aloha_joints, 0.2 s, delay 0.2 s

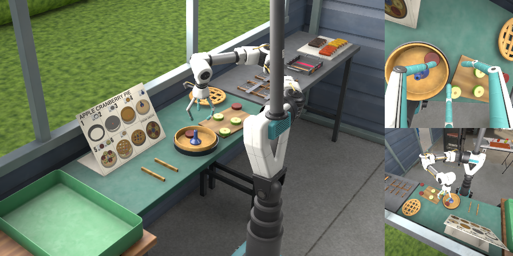R joints 108 47 -95 108 -96 95 -14, 533 -191 115, 19 -18 -97, -28 -95 13, 75, tips 0 -44 199, 38 22 199, -38 22 199. Torso joints 277. Base. Camera -766 1474 1355, 53 -66 -53, -78 -63 0
[1.882, 0.818, -1.655, 1.886, -1.673, 1.663, -0.252, 0.43, 0.000, -0.044, 0.199, 0.038, 0.022, 0.199, -0.038, 0.022, 0.199, 0.277, 0.000, 0.000, 0.000]

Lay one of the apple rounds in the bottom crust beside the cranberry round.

[1.918, 0.911, -1.690, 1.972, -1.626, 1.739, 0.065, 0.43, 0.000, -0.044, 0.199, 0.039, 0.022, 0.200, -0.038, 0.022, 0.199, 0.275, 0.000, 0.000, 0.000]
